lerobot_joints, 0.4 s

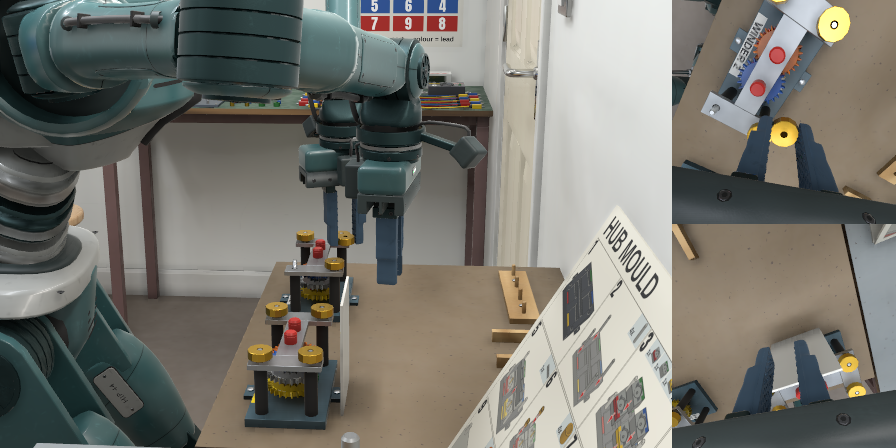R joints 101 58 -109 124 -91 79 -98, 370 -224 150, 0 0 -100, -30 -96 0, 21. L joints 109 15 -123 116 -85 57 15, 343 38 108, 1 0 -100, 98 18 1, 23. Torso joints 393. Base. Camera 248 -1188 485, 6 96 -28, 100 -7 -1
{"right_j1.pos": 101.0, "right_j2.pos": 58.0, "right_j3.pos": -108.8, "right_j4.pos": 124.2, "right_j5.pos": -90.6, "right_j6.pos": 79.1, "right_j7.pos": -97.6, "right_grip.pos": 19, "left_j1.pos": 109.2, "left_j2.pos": 14.6, "left_j3.pos": -123.4, "left_j4.pos": 116.4, "left_j5.pos": -84.8, "left_j6.pos": 57.2, "left_j7.pos": 15.4, "left_grip.pos": 21, "t1.pos": 392.8, "forward.pos": 0.0, "left.pos": 0.0, "turn_left.pos": 0.0}

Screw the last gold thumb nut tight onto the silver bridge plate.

{"right_j1.pos": 100.8, "right_j2.pos": 58.0, "right_j3.pos": -108.9, "right_j4.pos": 124.2, "right_j5.pos": -90.8, "right_j6.pos": 78.9, "right_j7.pos": -97.5, "right_grip.pos": 19, "left_j1.pos": 110.8, "left_j2.pos": 8.9, "left_j3.pos": -122.2, "left_j4.pos": 124.9, "left_j5.pos": -87.8, "left_j6.pos": 55.4, "left_j7.pos": 51.4, "left_grip.pos": 0, "t1.pos": 394.5, "forward.pos": -0.2, "left.pos": 0.1, "turn_left.pos": 0.0}
